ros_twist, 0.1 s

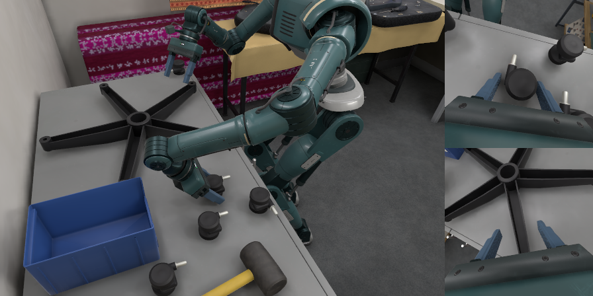R 480 8 896, 37 46 -81, 78 -63 0, 75. L 383 444 800, -58 -17 -80, -28 96 0, 72. Base. Camera 409 1008 1436, -6 -75 -66, -100 9 0

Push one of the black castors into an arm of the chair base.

right_twist: {linear: {x: 0.000, y: 0.000, z: 0.000}, angular: {x: 0.00, y: 0.00, z: 0.00}}
right_gripper: {position: 0.075}
left_twist: {linear: {x: -0.001, y: 0.000, z: -0.003}, angular: {x: -0.01, y: -0.06, z: -0.01}}
left_gripper: {position: 0.032}
cmd_vel: {linear: {x: 0.000, y: 0.000}, angular: {z: 0.00}}
